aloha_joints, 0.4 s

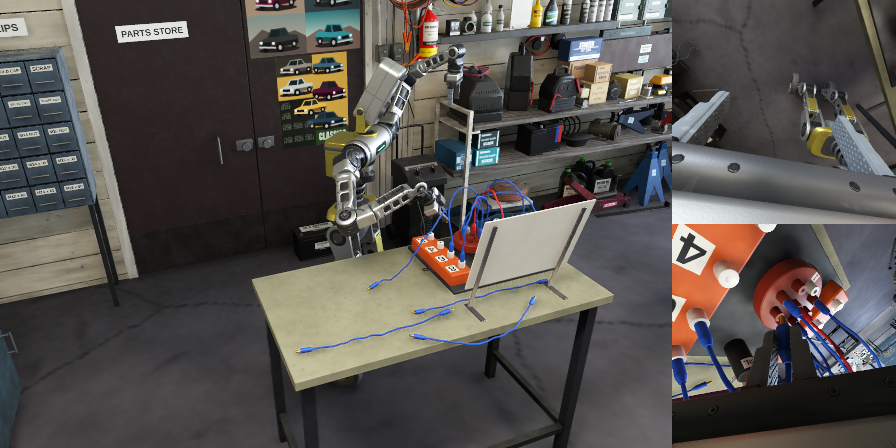R joints 35 57 -28 121 76 -72 36, 451 -188 198, 42 50 -76, -26 87 43, 14. L joints -4 133 34 84 135 -115 19, 325 360 520, 0 0 -100, 0 -100 0, 110. Torso joints 478. Base. Camera 904 -2089 1151, -39 80 -45, 91 42 -4
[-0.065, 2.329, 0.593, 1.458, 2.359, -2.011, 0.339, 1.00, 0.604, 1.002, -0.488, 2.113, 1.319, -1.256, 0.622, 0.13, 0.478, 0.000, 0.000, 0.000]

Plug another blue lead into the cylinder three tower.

[-0.065, 2.328, 0.593, 1.458, 2.359, -2.011, 0.339, 1.00, 0.775, 0.878, -0.633, 2.013, 1.199, -1.367, 0.387, 0.00, 0.478, 0.000, 0.000, 0.000]
